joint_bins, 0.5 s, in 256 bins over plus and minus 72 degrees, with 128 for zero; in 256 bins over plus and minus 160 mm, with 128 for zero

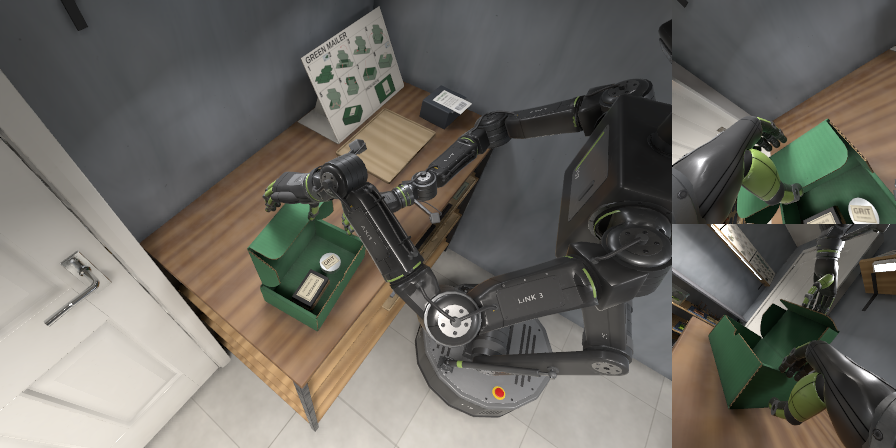R joints 51 13 -79 83 -22 -19 77, 543 158 930, 46 52 -72, 47 54 70, 40, tips 15 19 124, 21 75 125, 4 74 125, -12 75 122, -27 77 109. L joints 73 39 -47 78 52 -77 21, 653 269 1109, 11 -1 -99, -99 10 -11, 65, tips 15 -6 124, 21 -87 125, 4 -86 125, -12 -87 122, -27 -89 109. Torso joints 466. Base. Camera 367 704 1770, 23 -53 -82, -92 -40 0

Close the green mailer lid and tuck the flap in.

128 128 128 128 128 128 128 66 128 128 128 128 128 128 128 127 129 128 128 128 128 128 128 127 129 124 128 130 129 130 114 127 121 128 128 134 128 128 129 128 128 129 128 128 137 128 129 128 128 128
